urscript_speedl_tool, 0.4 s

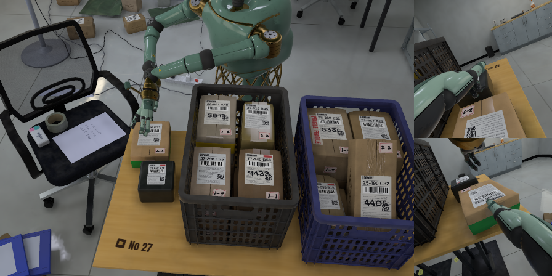R -157 1107 1183, 74 53 -42, -57 16 -80, 24, tips 47 88 62, 22 120 82, 3 129 86. L -240 1042 1013, -31 90 -31, -29 22 93, 0, tips 54 -80 67, 19 -67 88, 4 -70 93. Camera 1160, 0 73 68, 100 0 0

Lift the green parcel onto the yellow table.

speedl(in_tool([0.003, 0.003, 0.003, 0.00, 0.00, 0.00]), a=5) # right
rq_move(177) # right
set_thumb([0.000, 0.000, 0.000]) # right
set_index([0.000, 0.000, 0.000]) # right
set_middle([0.002, 0.003, -0.003]) # right
speedl(in_tool([0.000, 0.000, 0.000, 0.00, 0.00, 0.00]), a=5) # left
rq_move(255) # left
set_thumb([0.000, 0.000, 0.000]) # left
set_index([0.000, 0.000, 0.000]) # left
set_middle([0.000, 0.000, 0.000]) # left
